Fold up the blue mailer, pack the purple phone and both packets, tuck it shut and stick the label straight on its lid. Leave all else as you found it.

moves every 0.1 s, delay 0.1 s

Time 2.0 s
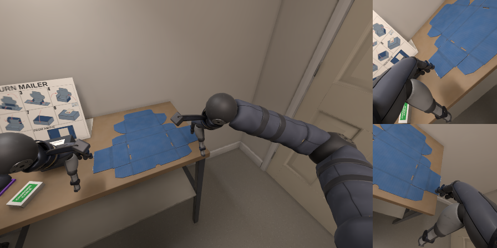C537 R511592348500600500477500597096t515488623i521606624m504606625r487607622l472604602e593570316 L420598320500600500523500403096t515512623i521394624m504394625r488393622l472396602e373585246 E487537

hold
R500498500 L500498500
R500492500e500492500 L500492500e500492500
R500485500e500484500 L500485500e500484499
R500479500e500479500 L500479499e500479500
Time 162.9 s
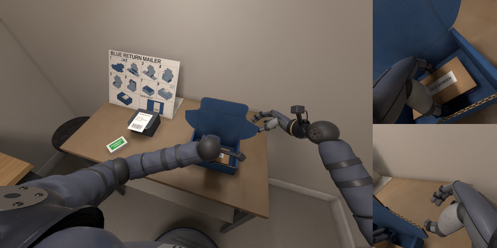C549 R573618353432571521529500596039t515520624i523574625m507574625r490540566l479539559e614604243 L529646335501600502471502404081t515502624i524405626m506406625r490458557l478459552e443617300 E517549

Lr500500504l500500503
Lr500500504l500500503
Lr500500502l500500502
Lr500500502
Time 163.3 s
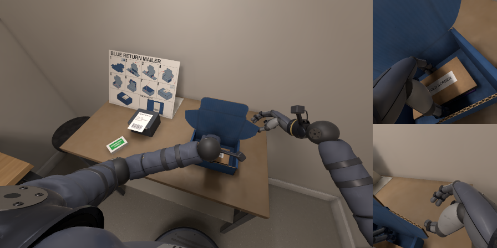C549 R573618353432571521529500596039t515520624i523574625m507574625r490540566l479539559e614604243 L529646335501600502470502404085t515503624i524403626m506404625r490459563l478460557e443617300 E517549

Lr500500502
Lr500501501l501500501
L500496500r500501501
L500477500
L498457500l500501501
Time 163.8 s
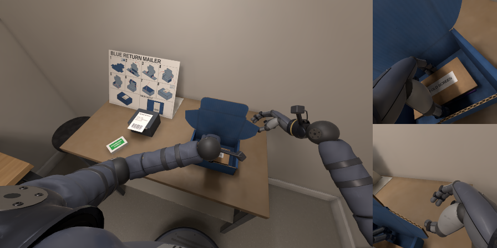C549 R573618353432571521529500596039t515520624i523574625m507574625r490540566l479539559e614604243 L529645335500600502471502404085t515503624i524403626m506404625r490460566l479460559e443617300 E517549

L491452500e504487516
L481457501e495487515
L466471504500499501500e478491508
L453485505500497500500e463494500
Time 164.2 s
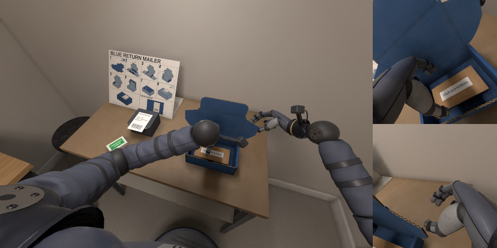C549 R573618353432571521529500596039t515520624i523574625m507574625r490540566l479539559e613604243 L523625336501600502471503404085t515503624i524403626m506404625r490460566l479461560e443612306 E517549

L448494505499493500500e457496493
L447497506499489500500
L448499506500486500500
L448500506500484501500
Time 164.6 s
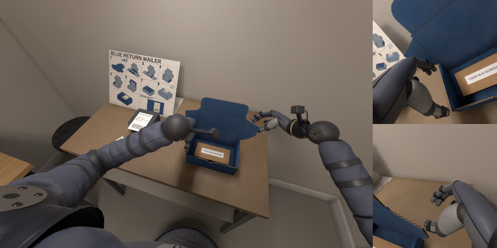C549 R573618353432571521529500596039t515520624i523574625m507574625r490540566l479539559e614604243 L500622338501600502483502401085t515503624i524403626m506404625r490460566l479461560e426610304 E517549

L448500506500483501500
L448501506500483501500
L448501506500483500500e464489484
L448500506500483500500e464486484
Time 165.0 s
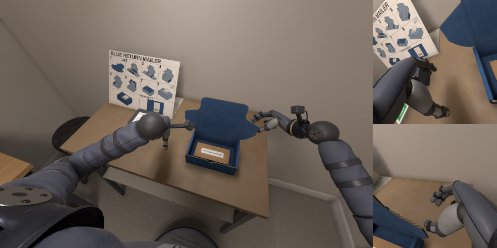C549 R573618353432571521529500596039t515520624i523574625m507574625r490540566l479539559e614604243 L477623341500600502509502400085t515503624i524403626m506404625r490460566l479461560e410608296 E517549

L448500506500483501500e467485482
L448501506500483501500e468483481
L448501506500483500500
L448500506500483500500
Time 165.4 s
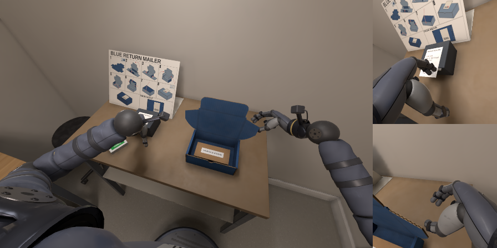C549 R573618353432571521529500596039t515520624i523574625m507574625r490540566l479539559e614604243 L454623343500600502535502406085t515503624i524403626m506404625r490460566l479461560e394601288 E517549

L447500506500483501500
L448502506500483501500
L451509506500484500500
L456518505500485500500
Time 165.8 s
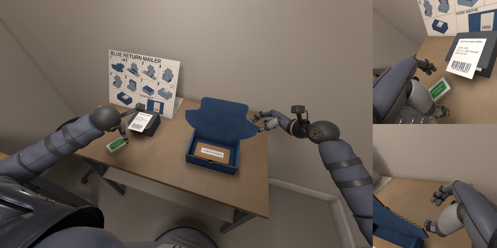C549 R573618353432571521529500596039t515520624i523574625m507574625r490540566l479539559e614604243 L430623346499600502558502418085t515503624i524403626m506404625r490460566l479461560e382592278 E517549

L469533504500490501500e494499484
L484541502500495501500e501507488
L494529500
L499510500500499500500
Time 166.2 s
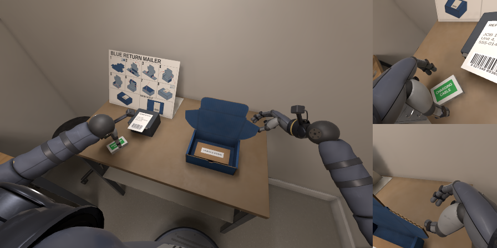C549 R573618353432571521529500596039t515520624i523574625m507574625r490540566l479539559e614604243 L419638347499600501568502427085t515503624i524403626m506404625r490460566l479461560e379591271 E517549

hold
hold
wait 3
L501499500
hold
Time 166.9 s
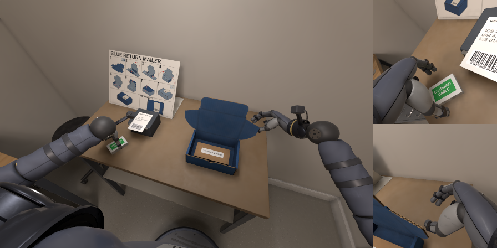C549 R573618353432571521529500596039t515520624i523574625m507574625r490540566l479539559e614604243 L419639347499600501568502427085t515503624i524403626m506404625r490460566l479461560e379592270 E517549

hold
hold
L499514501500499500500t500493500i500504500m500505500
L499526501500497500500
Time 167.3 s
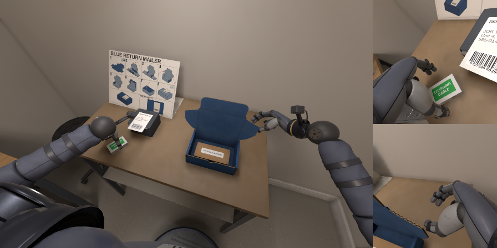C549 R573618353432571521529500596039t515520624i523574625m507574625r490540566l479539559e614604243 L419639348499600501569502427085t515503624i524404626m506404625r490460566l479461560e379592271 E517549

L499525500t500494500i500504500m500505500
L500517500t500497500i500504500m500504500
L500509499t500496500i500501500m500501500
Lt501489500i500504500m500504499r500500499l500499498
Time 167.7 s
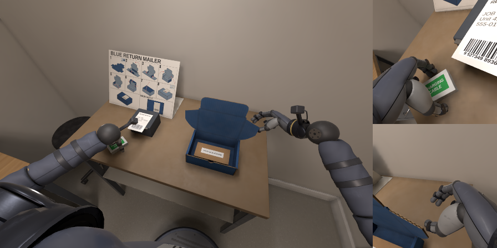C549 R573618353432571521529500596039t515520624i523574625m507574625r490540566l479539559e614604243 L419649348499600501570502429071t514496624i524409626m506410625r490460566l479461560e382597269 E517549

Lt500499500i500502500m500501500r500500501l500499500
Lr500500501
Lt500496501i500503500m500504501r500500501
Lt500488500i500511500m500512500
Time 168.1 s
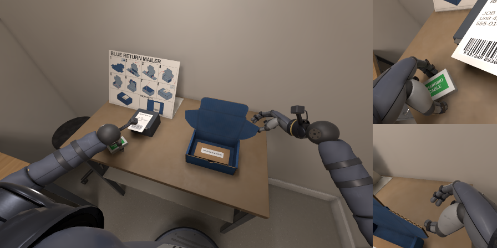C549 R573618353432571521529500596039t515520624i523574625m507574625r490540566l479539559e614604243 L418649348499600501570501429067t515493624i524411626m506411625r490460566l478460560e382597269 E517549

Li500511500m500512500
Lt500489500i500511500m500512500
Lt500502500i500512500m500505500
Lt501496500i500501500m500502499r500500499
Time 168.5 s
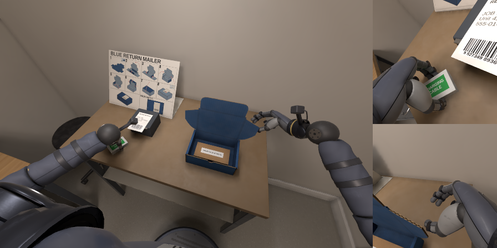C549 R573618353432571521529500596039t515520624i523574625m507574625r490540566l479539559e613604243 L418649348499600501570501429049t515487625i524423626m506423626r490460567l478460560e382597269 E517549

Lt501485498i499503499m500504498r500500497l501500498
Lt502474495i499505498m500507497
Li499508498m500509497r500500497l501500497
Lt502475495i499512498m500512497r500500497
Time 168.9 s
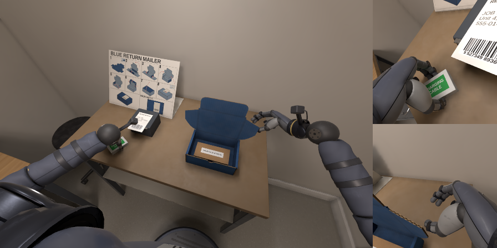C549 R573618353432571521529500596039t515520624i523574625m507574625r490540566l479539559e613604243 L418649348499600501570501429047t515484624i523423625m506423625r490460564l479460558e382597269 E517549

Lt502477496i499513498m500513497r500500497l500500498
Lr500500497l500500498
Lr500500497l500500498
L500500500
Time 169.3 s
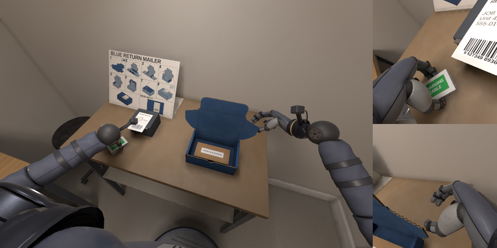C549 R573618353432571521529500596039t515520624i523574625m507574625r490540566l479539559e614604243 L418649348499600501570501429046t515485624i524424625m506424625r490460560l479460555e382597269 E517549

L500490500i499511498r500499497l500499498
L500477500
L500461500e492483509
L503451500500501500500t501476495r499499499l500499498e491481512
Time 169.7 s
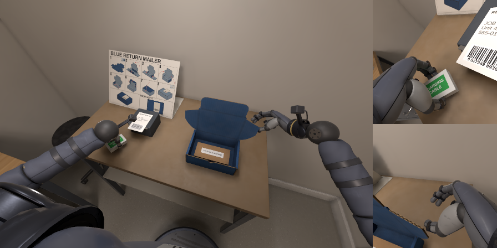C549 R573618353432571520529500596039t515520624i523574625m507574625r490540566l479539559e614604242 L419642348499600501570501429046t515485624i524424625m506424625r490459558l478459553e381595269 E517549

L514452498500505500500e497487515
L527461496500509501500e504496518
L540477495500513501500r500499499e512506521
L549492495500516500500
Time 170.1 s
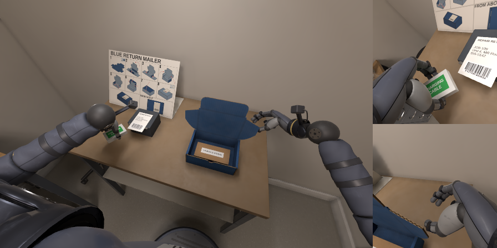C549 R573618353432571521529500596039t515520624i523574625m507574625r490540566l479539559e614604243 L427623347498600502563503422046t515485624i524424625m506424625r490459557l478458551e380590276 E517549

L553498494500518499500
L553499494499518500500
L553500494500518500500
L554500494500518499500
